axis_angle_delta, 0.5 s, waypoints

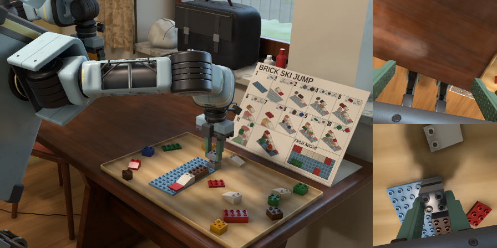R 494 -442 54, 0 0 -100, -7 -100 0, 31. L 431 31 245, 0 0 -100, 0 -100 0, 110. Base. Camera -591 -1144 711, 74 55 -39, 60 -80 2

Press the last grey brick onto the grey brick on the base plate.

right position: 0.0 0.0 -0.3; rotation: 0.86 0.51 0.00 0.1; gripper: 0.0
left position: 0.0 0.0 0.0
